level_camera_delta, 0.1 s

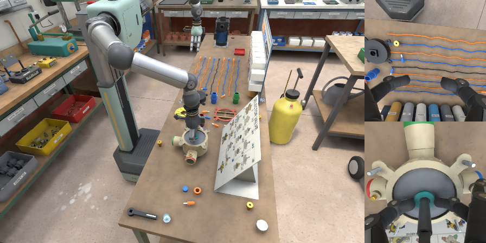R 27 749 749, 6 100 0, 24 -1 97, 28, tips 0 -25 129, 23 89 140, 0 21 130, -23 85 141. L 79 571 1485, 0 100 1, 23 -1 97, 47, tips 0 34 129, 23 -103 129, 0 -31 130, -23 -103 129. Base. Camera 857, -3 65 76, 100 5 0

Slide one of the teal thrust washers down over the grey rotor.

R500503499500500500485t500502500i500502499m500497498r500500500 L500500500500500500501t500500500i500500500m500500500r500500500 B500500500
